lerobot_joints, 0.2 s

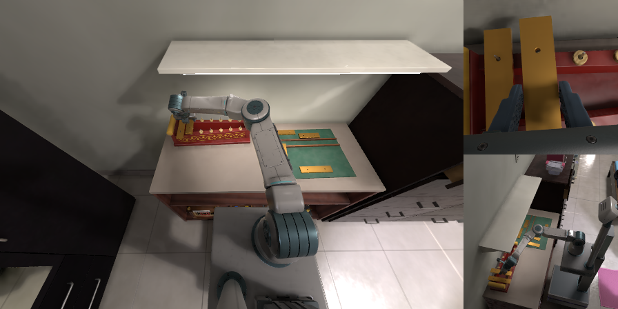R joints -4 79 76 73 75 -73 79, 669 397 151, 51 3 -86, 6 -100 0, 39. Torso joints 535. Base. Camera -4 151 775, 57 0 -82, 1 -100 0
{"j1.pos": -4.2, "j2.pos": 78.6, "j3.pos": 76.4, "j4.pos": 73.5, "j5.pos": 74.6, "j6.pos": -72.5, "j7.pos": 78.9, "grip.pos": 36, "t1.pos": 535.4, "forward.pos": 0.0, "left.pos": 0.0, "turn_left.pos": 0.0}

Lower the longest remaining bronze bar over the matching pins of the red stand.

{"j1.pos": -4.0, "j2.pos": 79.1, "j3.pos": 75.8, "j4.pos": 74.0, "j5.pos": 73.9, "j6.pos": -71.9, "j7.pos": 79.6, "grip.pos": 28, "t1.pos": 535.6, "forward.pos": 0.0, "left.pos": 0.0, "turn_left.pos": 0.0}
